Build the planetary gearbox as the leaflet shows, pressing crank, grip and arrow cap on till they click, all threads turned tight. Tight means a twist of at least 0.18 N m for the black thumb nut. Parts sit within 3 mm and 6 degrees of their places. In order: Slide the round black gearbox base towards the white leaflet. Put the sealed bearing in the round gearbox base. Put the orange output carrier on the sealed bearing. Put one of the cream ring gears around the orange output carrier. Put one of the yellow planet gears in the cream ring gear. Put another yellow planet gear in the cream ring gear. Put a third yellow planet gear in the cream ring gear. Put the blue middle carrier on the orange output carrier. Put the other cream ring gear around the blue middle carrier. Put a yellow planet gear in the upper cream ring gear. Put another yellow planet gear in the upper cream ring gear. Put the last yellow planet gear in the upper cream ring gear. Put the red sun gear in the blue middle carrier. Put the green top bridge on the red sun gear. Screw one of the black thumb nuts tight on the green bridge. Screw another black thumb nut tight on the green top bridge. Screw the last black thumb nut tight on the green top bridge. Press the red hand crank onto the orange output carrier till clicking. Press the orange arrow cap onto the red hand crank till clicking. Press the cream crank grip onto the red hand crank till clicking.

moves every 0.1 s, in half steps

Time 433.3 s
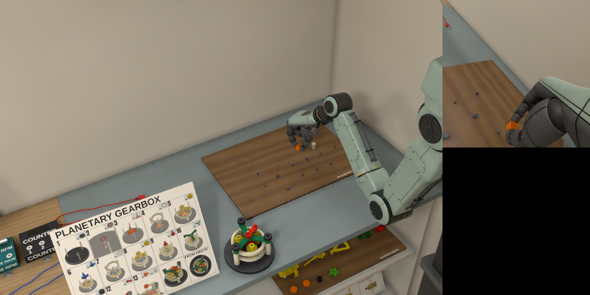C540 R545778588497600505431494572005t519539648i521572650m508554578r487551569e600764499

R438498389497496500500
R438498389497496500500
R438498389499494502500
R438498389
R438498389497496500500
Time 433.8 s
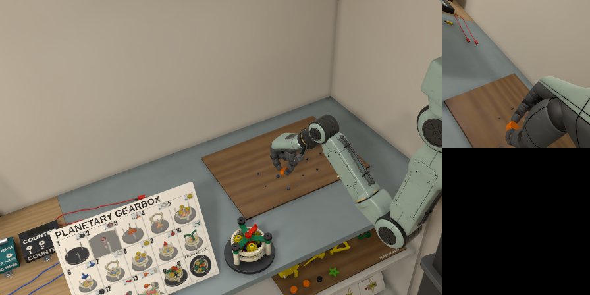C540 R528778557497600505429494570005t519539648i521572650m508554578r487551569e601767482

R438498389497496500500
R439498390500494500500
R439496390
R439496390497496500500
R439496390497496500500
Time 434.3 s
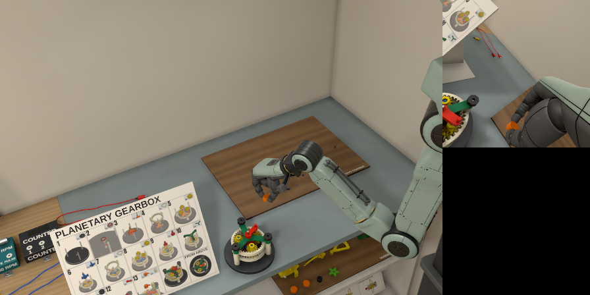C540 R511777526497600505426495567005t519539648i521572650m508554578r487551569e602768474

R438498392497494500500
R438500392497494500500
R448506408499496502500
R462516429
R478516460
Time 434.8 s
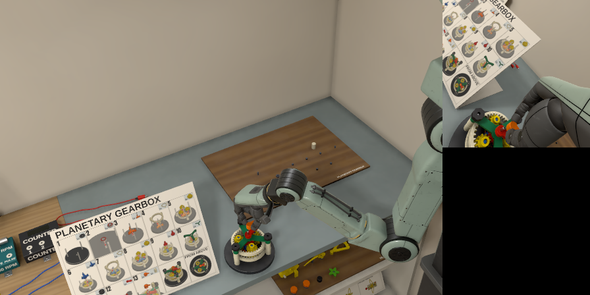C540 R498779501497600505424494565005t519539648i521572650m508554578r487551569e598768471

R493506487
hold
hold
hold
R499500502498496499500
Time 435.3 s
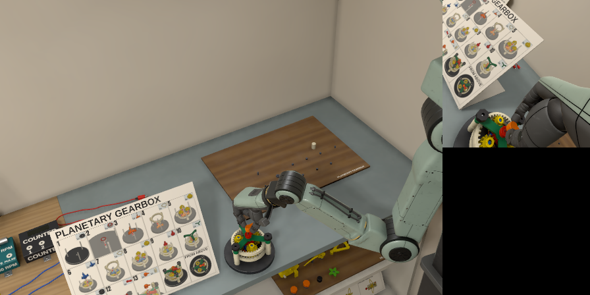C540 R497779501496600504424495565005t519539648i521572650m508554578r487551569e598768471

R498502503498494499500
R498504503
R499504502501498498500
R500506500
R500508500
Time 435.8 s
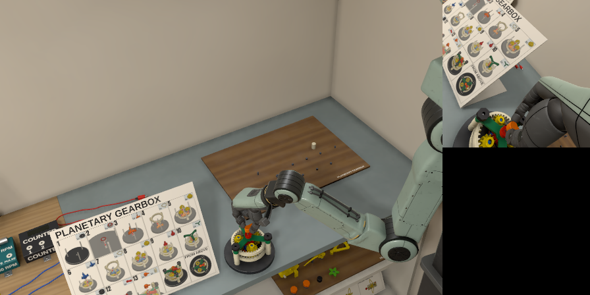C540 R497780501498600504422496562005t519539648i521572650m508554578r487551569e598768471

R500510500
R500512500
R500510500
hold
hold
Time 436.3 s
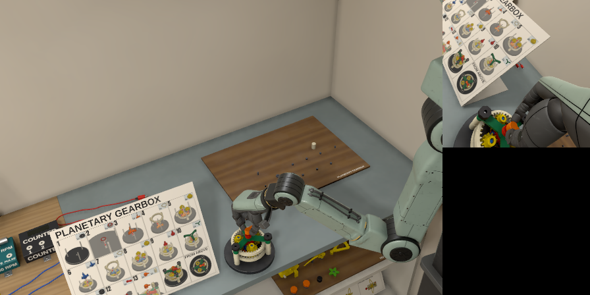C540 R497782501498600504422496562005t519539648i521572650m508554578r487551569e599768471

Rt501505499i500496499
Rt500502500i500498500
Rt500499500i500501500
hold
Rt500499500
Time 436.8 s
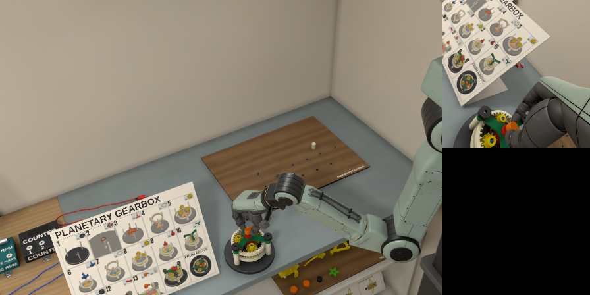C540 R497782501497600504422496562007t519538648i521574650m508554578r487551569e599768471

Rt500499500i500501500
Rt500498500i500502500
hold
Rm500500502r500499503
Rt500499500i499501500r500499506
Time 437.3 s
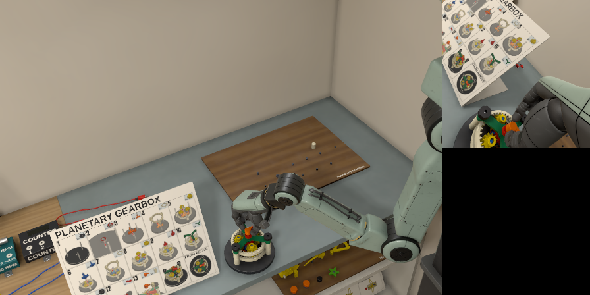C540 R497782501497600504422496562010t519536648i521576650m508554579r487550571e599768471

Ri499501500m500497506r500499507
Rm500499505r500499506
R500498500i500501500m500500503r500499504
R500488500m500500503
R500474500m500500503r500500502
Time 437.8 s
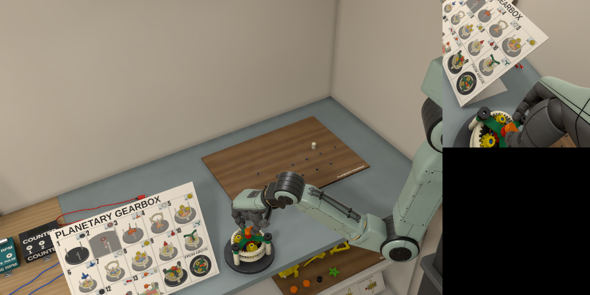C540 R497781501497600504422496562010t519536648i521577650m508552585r487548579e598768471

R500478500r500500501
Rm500500503
Rm500500503
hold
Rt500504500i500496500m500501502
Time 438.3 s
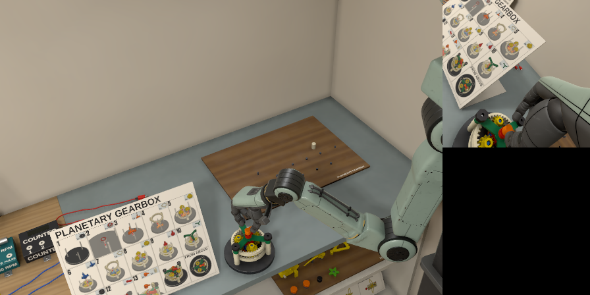C540 R497779501497600504422496562010t519536648i521577650m508552589r487548580e597768471

hold
Rt500504500i500496500
Rt500504500i500496500
Rt500504500i500496500
Rt500504500i500495500
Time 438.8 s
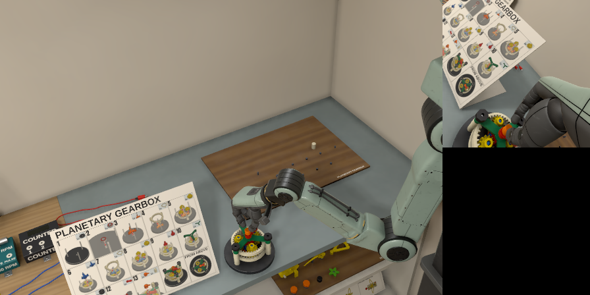C540 R497779501497600504422496562000t519542649i521571650m508553590r487548580e597768471

Rt500504500i501495500
Rt500504500i501495500
Rt500504500i501495500
Rt500504500i500495500
Rt500502500i500497500
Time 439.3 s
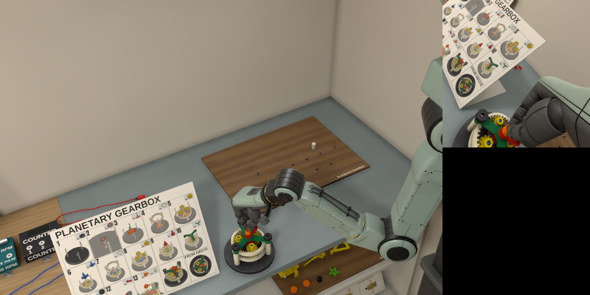C540 R497779501497600504422496562000t519547649i522564651m508553590r487548580e597768471

Rt501504499i501495499m500500499r500500499
Rt501509497i502490497m500499496r500500497
Rt500505499i501495499r500500496
Rm500500496r500500496
R500504500t500504499i500497499m500500497r500501497
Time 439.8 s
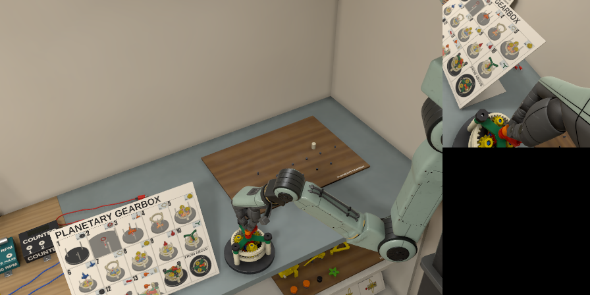C540 R497779501497600504422496562000t519547649i523562650m508552585r487549575e597768471

R500510500t500504499i500499500m500500499r500501500
R501514498t500503499m500500502r500500502
R501516498499500502500r500499503
R500520500t501508498i501493498r500500501
R502526501t501513496i502488496m500500497r500501497
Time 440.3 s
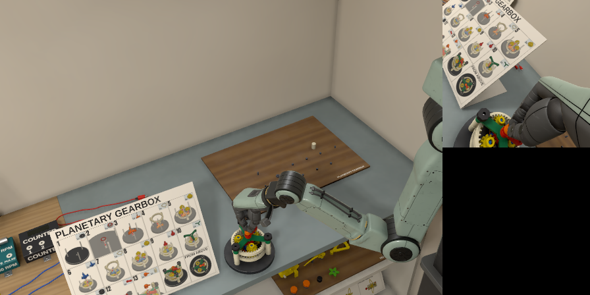C540 R497780501496600504422495562000t519549649i522563651m508552586r487549576e598768471

R500532500i502487496m500500496r500500497
R500536500t501509497i501491497m500500496r500500497
R502536501t501506499i500495499m500500497r500501497
R502536501m500500499r500501499
Rt501508498i501492498m500500501r500500501
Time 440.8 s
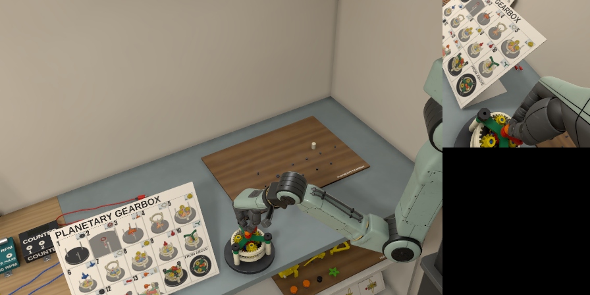C540 R497781501495600504422494562000t518550649i522564651m508552581r487550572e599768471

Rt502510497i502489497m500501500r499500500
Rt502508497m500501498r500500498
R500518503t502506498i501493498m500500499r500500499
R500496503t501503499i500496499m500499505r500499504
R506480515t501497500i500502500m500499509r500499507
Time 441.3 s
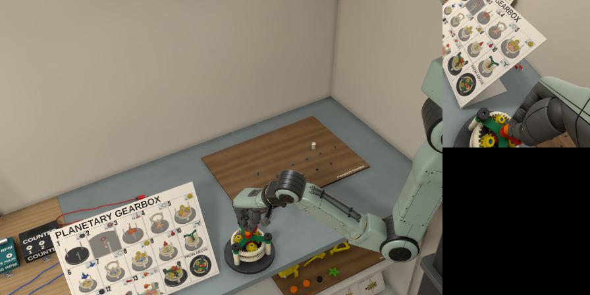C540 R497780501497600503422496562000t519549649i522563651m508552584r486549574e598768471

R519468533t501493500i499507500r500499507
R536474557t501491500i499511500
R547490582t501490500i498518501
R553500594500498500500t500491500i499511499
R553502594t500495500
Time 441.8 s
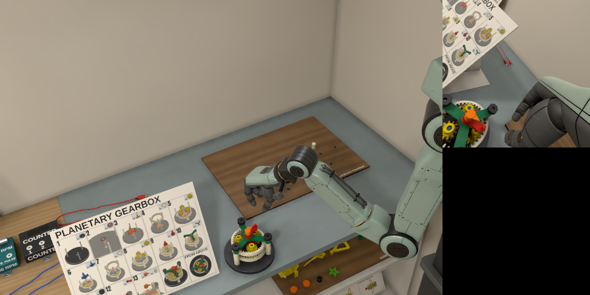C540 R508776521497600502421496562011t520535649i521578651m508552589r486548580e600768474

R553504594
R553502594
R554502592502498501500
R554502592
R553504594
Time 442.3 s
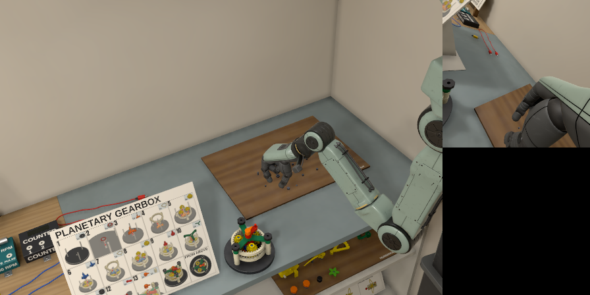C540 R523776547496600502420495560012t520534649i521578651m508552589r486548580e602768478

R553502594501500498500
R551502592
R551502592
R553502594501498498500
R553502594
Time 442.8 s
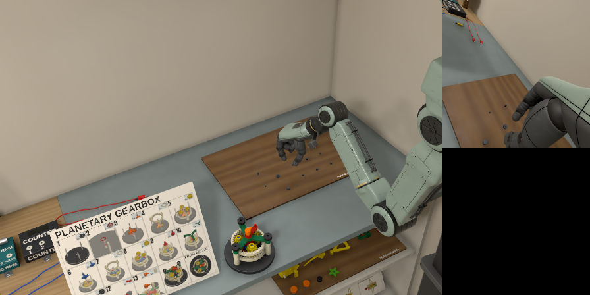C540 R538777574496600502420496559012t520534649i521578651m508552589r486548580e600766491

R554502592
R553502591502500501500
R553502594
R553502594
R553502594501498498500
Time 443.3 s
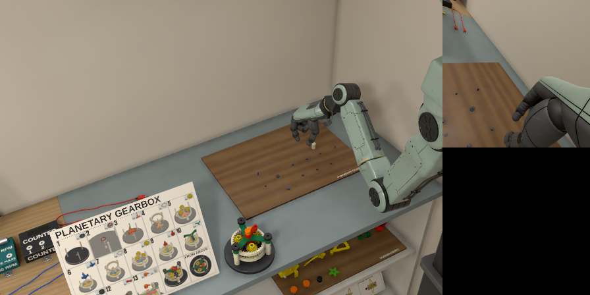C540 R552778599496600502419495559012t520534649i521578651m508552589r486548580e601760508

R552502592
R553510591
R551522587502500501500
R537544566
R523568539
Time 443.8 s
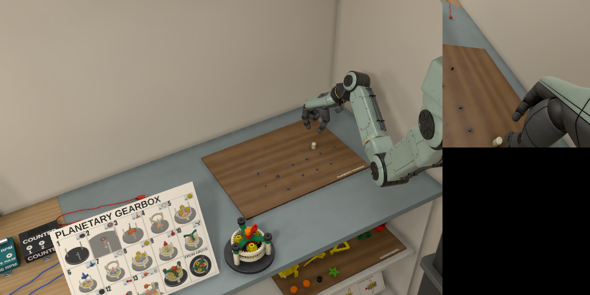C540 R565785621495600501418495558012t520534649i521578651m508552589r486548580e605752524

R509576515
R500570503
R497546498501500498500
hold
hold
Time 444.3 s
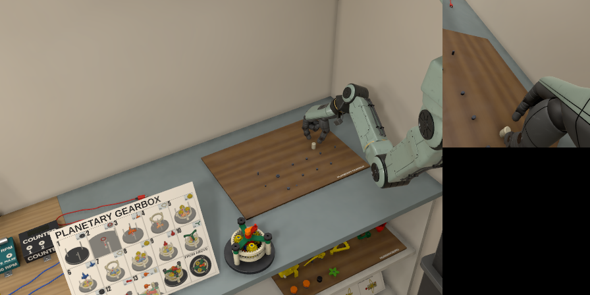C540 R565797623496600502418495558012t520534649i521578651m508552589r486548580e606753524

R501500498
hold
hold
R500514500
R500528500503500500500
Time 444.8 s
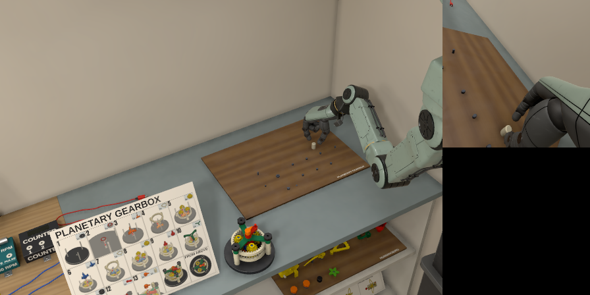C540 R566800623496600502418495558012t520534649i521578651m508552589r486548580e606753523

R498532499
R498528499
R500516500
hold
hold
Rt500503500i500497500
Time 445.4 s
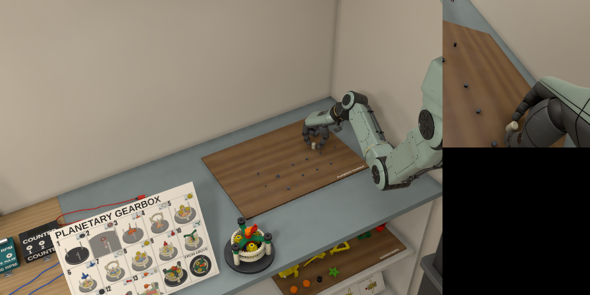C540 R565804623496600503418495558012t520534649i521578651m508552589r486548580e606753522

R500500500t500506500i501494500
Ri501493500
Rt500505500i501493500
Rt500505500i501493500
Rt500504499i500496499
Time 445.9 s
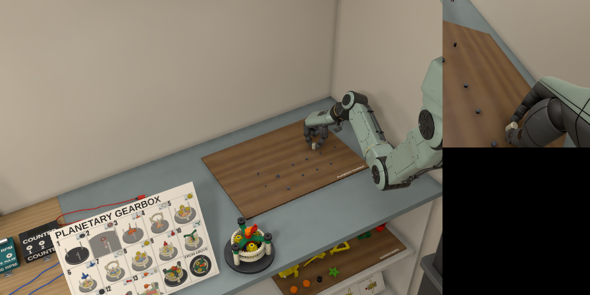C540 R565804623496600504418494558003t519540650i522571652m508552589r486548580e606753522

Rt501507498i501493497m500500497r500500497
Rt501507497m500499496r500500496
Rt501510498i501491498m500500496
Rt501509498i501491498m500500496r500500497
Rm500500496r500500497
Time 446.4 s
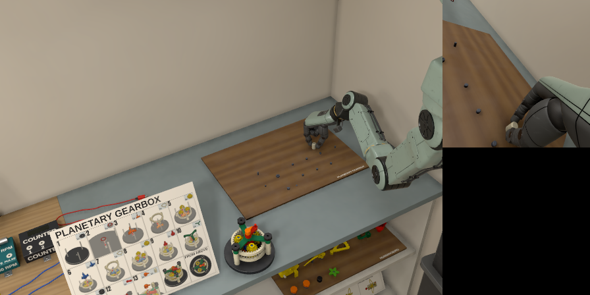C540 R565804623496600504418495558002t519540649i521570651m508552584r486548575e606754522

hold
Rm500500496r500501497
R500496500
R500470500
R500438497m500501498r500501498
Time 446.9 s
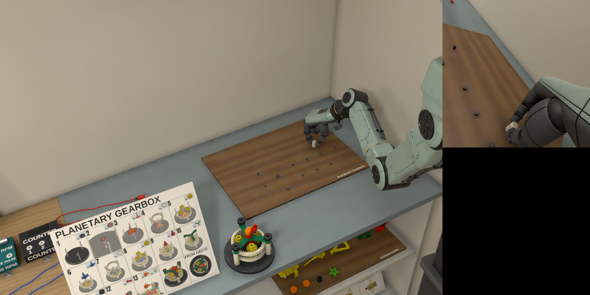C540 R565800623496600504418494558002t519540649i521570651m508552579r486550571e606753522

R493412484
R480406464
R463430434
R447462409497498500500
R441484394
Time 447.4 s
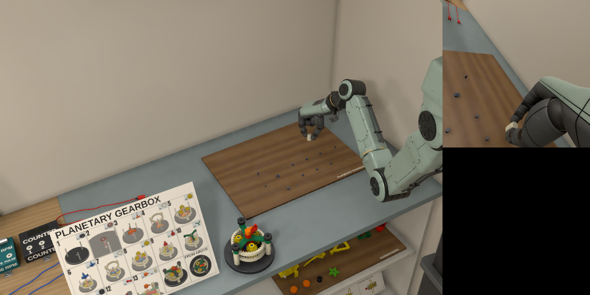C540 R557782606496600504418494557003t519540649i521570651m508553578r486550570e603757515

R440490393
R441494394
R441494394
R441494391
R441494391
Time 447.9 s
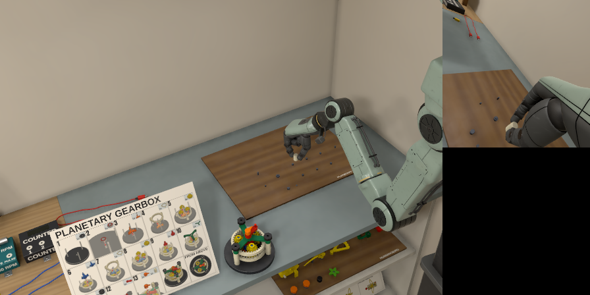C540 R541779576496600504418494557003t519540649i521570651m508553578r486550570e601765494

R441494394
R443492395
R443492395497498500500
R443492395
R442492397
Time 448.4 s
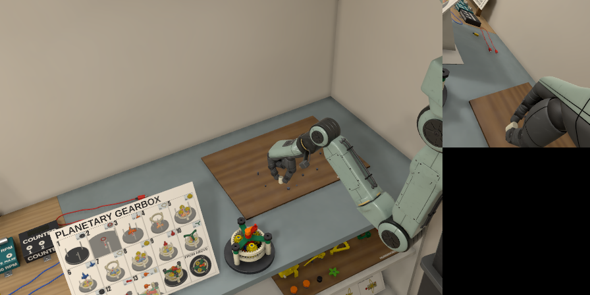C540 R525777547496600503418495557003t519540649i521570651m508553578r486550570e603768479

R442492397
R443492395499498502500
R443492395
R443492395
R445496399
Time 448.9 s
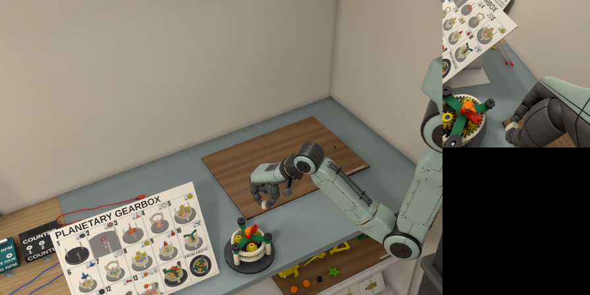C540 R509775518496600503418495556003t519540649i521570651m508553578r486550570e603768473

R455506418
R468516444
R484512472
hold
hold
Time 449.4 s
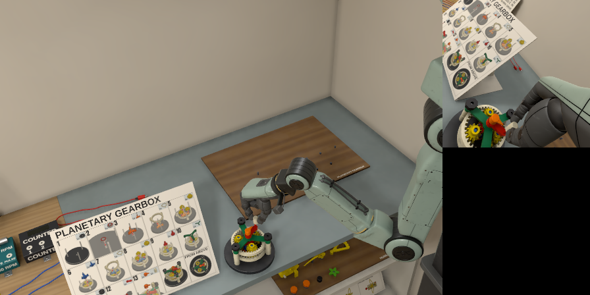C540 R503777507496600503418495556003t519540649i521570651m508553578r486550570e602768471

hold
hold
R499504502499500502500
R496506505498500503500
R498506503
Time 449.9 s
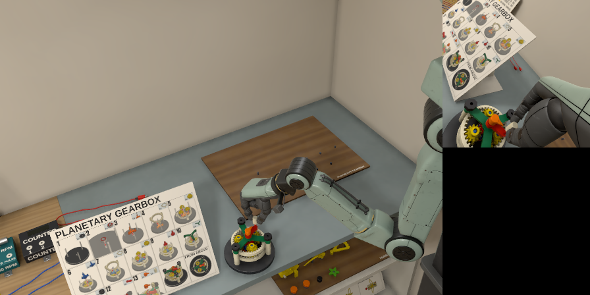C540 R503778508494600502418494556003t519540649i521570651m508553578r486550570e603768471

R499508502
R500510500
R500510500
R500510500
R500510500
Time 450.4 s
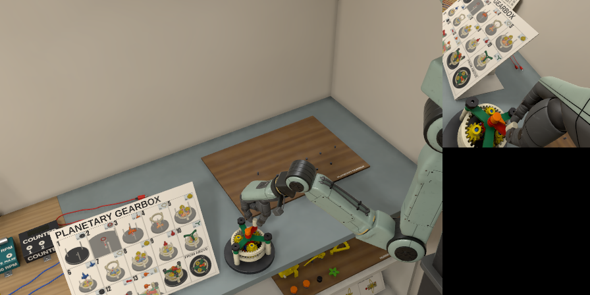C540 R503781508494600502418494556003t519540649i521570651m508553578r486550570e604769471

R500510500
R500506500
hold
hold
Rt501504499i501495499
Rt499500500i500499500
